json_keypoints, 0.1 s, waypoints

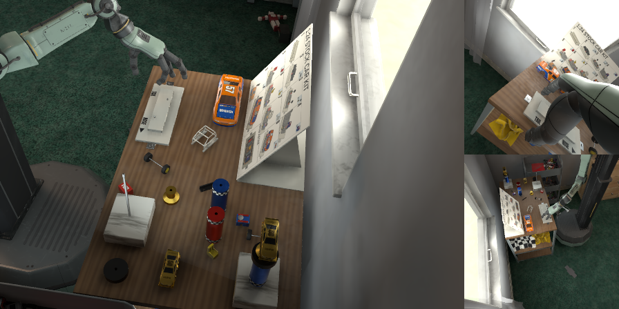R 389 243 849, 2 -8 -100, 99 14 1, 115, tips 23 6 149, 28 122 150, 6 163 135, -19 87 147. Camera 760 -844 1850, -5 63 -77, 98 18 9
{"arm": {"points": [386.4, 252.0, 968.8, 321.6, 233.7, 848.6, 455.5, 252.0, 849.7], "thumb": [23.1, 6.5, 148.7], "index": [27.8, 121.6, 150.3], "middle": [5.8, 162.7, 135.1], "ring": [-19.1, 87.0, 146.5]}}

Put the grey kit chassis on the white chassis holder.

{"arm": {"points": [328.4, 338.2, 960.3, 261.6, 326.1, 840.6, 392.5, 357.2, 840.1], "thumb": [23.1, 7.3, 148.9], "index": [27.8, 124.2, 149.3], "middle": [5.7, 166.7, 133.1], "ring": [-17.5, 77.2, 144.6]}}
